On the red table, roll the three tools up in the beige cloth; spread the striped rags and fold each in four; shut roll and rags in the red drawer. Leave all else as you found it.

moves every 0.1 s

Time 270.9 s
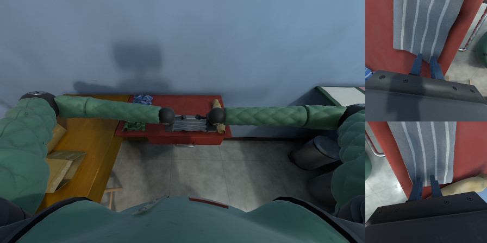C551 R539665369497593537503463593021e659585317 L481665370504593537497537407021e356586340 E500552

R499486489497500500500 L499487489497500500500
R499482494497500500500 L499482494497500500500e499489503
R500481497 L499482497497500500500e501488504
R500481499498500500500 L499481499498500500500
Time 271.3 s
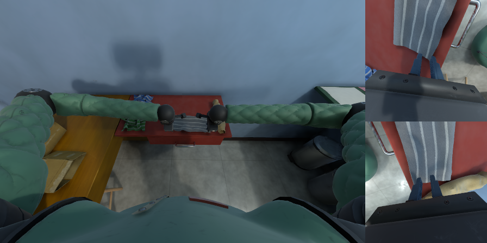C551 R539659366497594534503466594021e660582317 L480659367504594533497533406021e355582340 E500552

R501482499498500500500 L499481499498500500500
R500485499498500500500e500490504 L499485499498500500500
R500489499 L499489499
R500492500 L499493500
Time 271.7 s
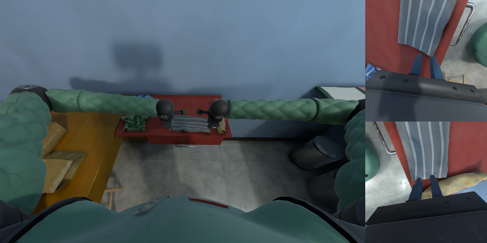C551 R539653366497595531503469595021e660578317 L480653367504595531497531405021e354579341 E500552

hold
hold
R499499499
R499499499500499500500
R498499502499497499500 L499499499499497500500
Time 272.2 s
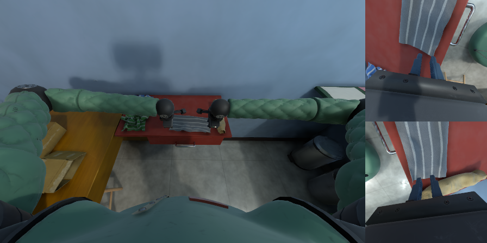C551 R539652366497595531502469595021e661578317 L480652367504595531497531405021e354579341 E500552

R497499506498493498503 L499499499499493499503
R495499510497488498500 L499499500498488498500
R494499512496485497503 L498500500497485497504
R491499513496484497500 L498500500497484496500
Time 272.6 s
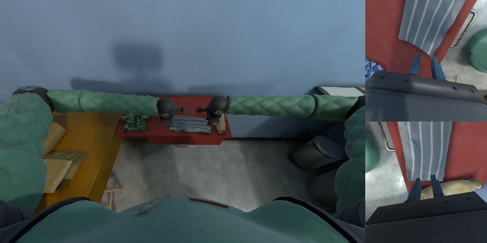C551 R538653370496596527487473595025e659576320 L480653368502596528513528405026e355581341 E500552

R489499513496483497500 L498500500498483496500
R488499512496484497500 L498500500498483497500e504506501
R487498512496484497503 L498500500497483497503
R485499511496483497500 L498500500497484497500
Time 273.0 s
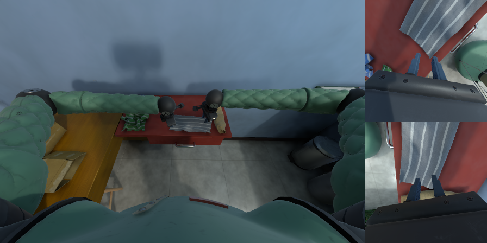C551 R533653375494598519464480591028e654574326 L479653368500597525537523410029e355584340 E500552

R484499512496483496500 L499501499497484497500
R483499511496483496500e476495523 L499501500498483497500
R482499511495483497503e475494523 L499501500498483496503
R481499510495484497500 L499501499497483496500
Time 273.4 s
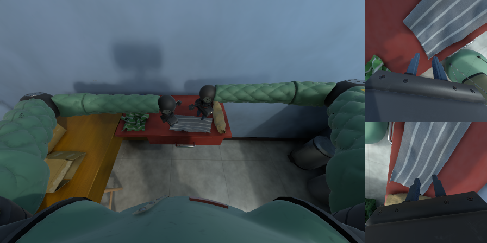C551 R527653381495599512442488580031e646571334 L479654368499598521558518420032e356587339 E500552

R480499509496484497500 L499501499497484497500
R480500508496483497500 L499501500497483497500
R481499509496483497503 L500501500497484497504
R479499508496483497500 L500501499497483497500
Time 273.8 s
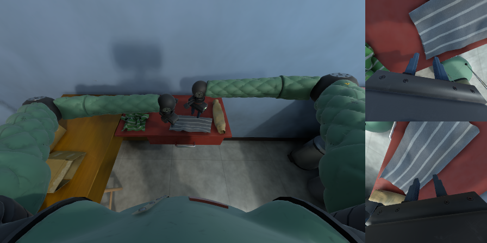C551 R519653385498600504424495565034e636570342 L479655368499599516576511436036e356591337 E500552

R478499508496484497500 L500501499498483497500
R475501508496484498500 L500502500498484496500e500507497
R471502508496484499500 L500503500497484496500
R468504507497485499500 L500503500497485496500
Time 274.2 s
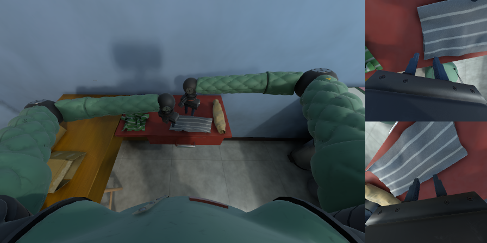C551 R508654389500600498411501545034e625570350 L479656369501599512589505456036e356594336 E500552

R467504507497486499503e462504519 L501503500498486496500
R467505506497487499500e461504518 L501503499498488497500
R467505506498488499500e461506516 L501503499498488497503
R467506504498489500500e461508514 L502502500499489497500
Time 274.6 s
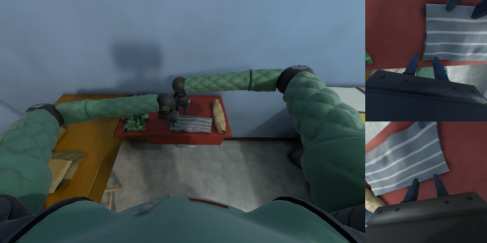C551 R495657392503600494404505527037e610571357 L479658369504600509596499473036e355597334 E500552

R468506503498489500500e463509512 L502503500499489497500
R475505502498491500500 L502502499499491498500
R482503501499494500500 L501501499499494498500
R491500501500497500500 L501499499499497499500
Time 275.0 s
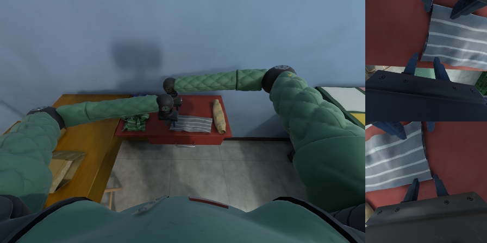C552 R484659393504599491401505514037e599573361 L480659369506599508599495486039e355600332 E500552

R498499500500499500500 L501499499
hold
hold
hold
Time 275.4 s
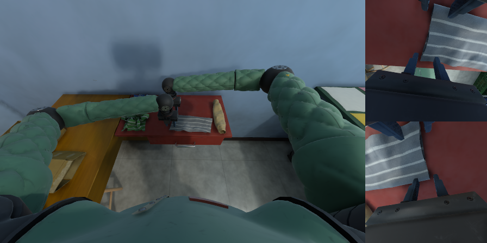C551 R483660394504599491401506513037e597573362 L479659369506600507599495487039e355600332 E500552

hold
R501498499 L501499499
R502498499 L502499499
hold
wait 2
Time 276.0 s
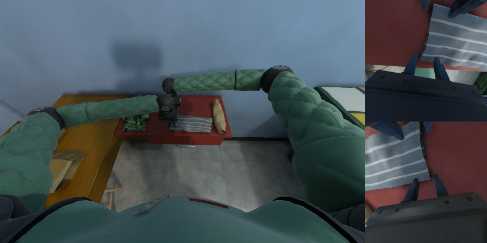C551 R483659394504599491401506513037e598573361 L480660369506600507599495487039e355600332 E500552

R501501499 L501501499
R501504499 L501504499
R501508499 L502508499
R502510499 L502511499
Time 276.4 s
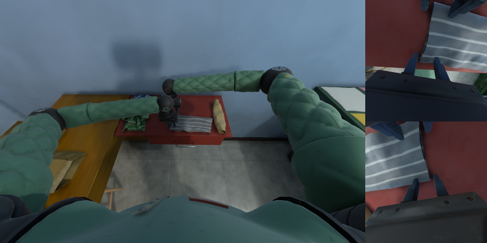C551 R483662394504599491401506513037e598574361 L480662369506600507599495487039e355601332 E500552

R502512498 L502512498
R501512498 L501511498
R501509498 L501508499
R501505499 L501506499
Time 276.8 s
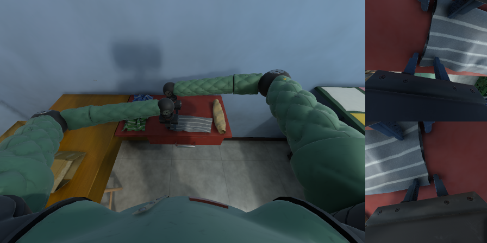C551 R484667393504599491401506513037e597578361 L480667369506600507599495487039e356604331 E500552

R501502499
hold
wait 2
R500499499 L501500499
R501501499 L501502499
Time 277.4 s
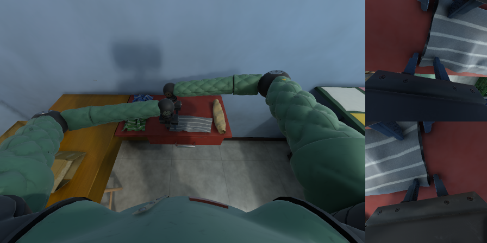C551 R484668393504599491401506513037e597578361 L480668369506600508599495487039e356604331 E500552

R501503499 L501504499
R501503499
R503503499500500500492 L502503499500500500490
R505502499 L504502499
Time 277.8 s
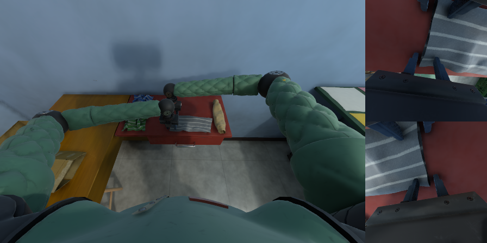C551 R484668394503600491401504513038e597579361 L480668369506600508599495487039e357604332 E500552

R506502499499500499486 L506501499500500500484
R507502499500500500500 L506501498
R507501498500500502494 L505501498501500503495
R508501498500500505500 L505501498501500506500
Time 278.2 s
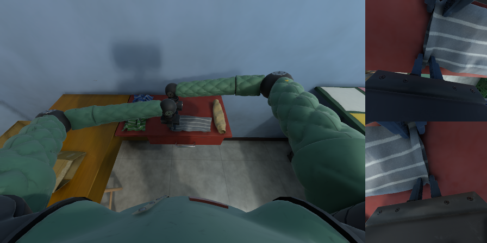C551 R486668394501600491401502513019e600579360 L482668369504600508599498487018e359605333 E500552

R505500498501500508497 L505500499501500509497
R504501498501500510500 L504500499501500511500
R503501498501500511500 L503501499502500511500
R502502498501500511500 L501501499502500511500
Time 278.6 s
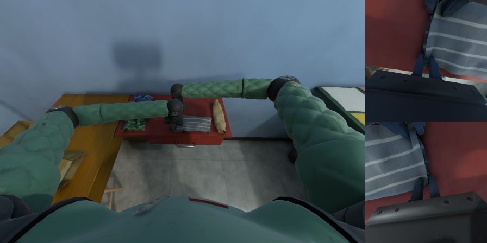C551 R486667393488599493401488513015e607582356 L483667369490599510598512487015e365604338 E500552

R503502498501501509500 L502501498501500509500
R504503498 L503502498
R505504498500500501493 L504503498500500502493
R503504499500500500493 L502503499500500500493
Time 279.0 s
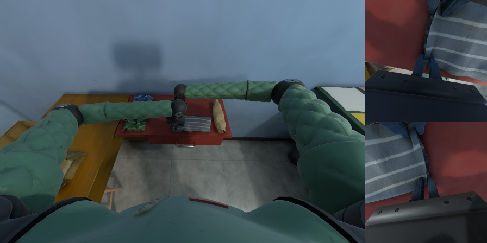C551 R487667393482598494402483513006e612584354 L484667369484598511598518487014e369604341 E500552

R502503499499500500494 L502502499500500500493
R501502499 L500502499500500500495
L500501499500500501495
L500501499500500501495
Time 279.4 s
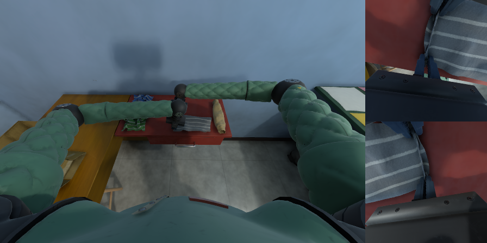C551 R487667393482598493402483513004e612584354 L484667369484598511598518487009e370604341 E500552

R501501499
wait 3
R500502499
hold
L500502499
hold
R501501499
L500501499
R500502499
hold
L500502499
hold
hold
L500501499
hold
R501501499
hold
R500502499 L500502499
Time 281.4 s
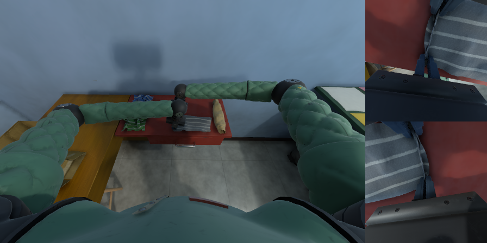C551 R487667393482598493402483513004e612584354 L484667368484598511598518487009e370604341 E500552

hold
L500501499
R500501499
hold
L500502499
R500502499
L500501499
hold
hold
R501501499
L500502499
R500502499
hold
L500501499
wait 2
R500501499 L500502499
hold
L500501499
hold
R500502499
hold
L500502499
R501501499
hold
R500502499 L500501499
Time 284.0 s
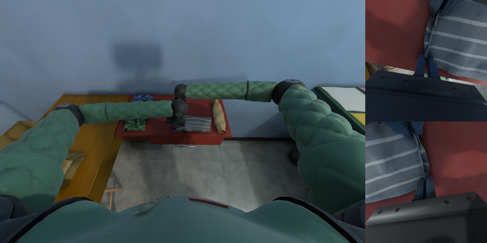C551 R487667393482598494402483513004e612584354 L484667368484598510598518487009e370604341 E500552

hold
hold
R501497499 L500497499
R501492499501500501500 L501492499
R503485499501500502500 L502485499501500501500
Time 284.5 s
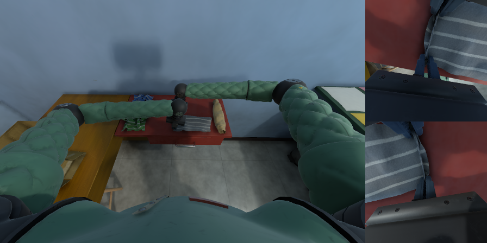C552 R488666393481598494402482513004e613583353 L484665368483598511598518487009e370604341 E500552

R505478499 L504480498
R507476498500500502500 L506478498501500502500
R508477498500500502500 L508478498500500502500
R510479498500500503500 L510479498500500503500e514490513
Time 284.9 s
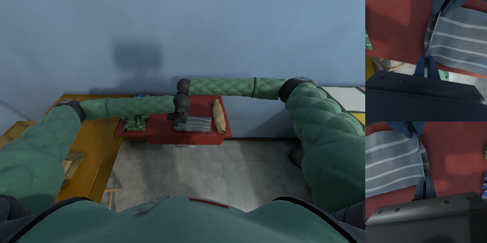C551 R490657392478597494403479513004e618580352 L487657368481598511597520487009e372601344 E500552

R511479498 L511480498e515482516
R513481498501501503500 L513482498500501503500e516473520
R514481498501501503500 L514482498500501503500e519468522
R517484498500501503500 L516484498500500504500e522467523
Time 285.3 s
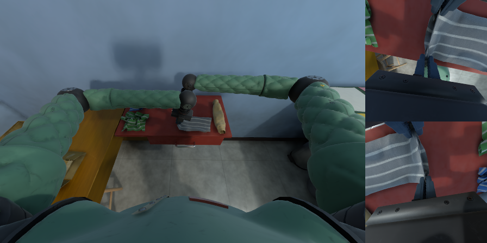C551 R496649392474597496404475514004e625577348 L492650367477597512596525486009e379591352 E500552

R517485497500500504500 L516485498500500503500e523468521
R518487497500500504500 L517487497501501503500e525471519
R519488497501501504500 L518489497501501504500e526477517
R519490497501501503500 L519491497500501504500e529479516
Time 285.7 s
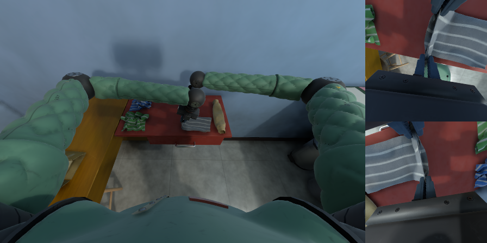C551 R503644391469595497406470514004e634575343 L499645366472595513594530486009e389578360 E500552

R520493497500501503500 L520492498500501503500e530477515
R520494497500501503500 L519494498500501503500e530481513
R520495497501501504500 L519495497501500503500e530481512
R521496497501501504500 L520497497501500503500e534479512
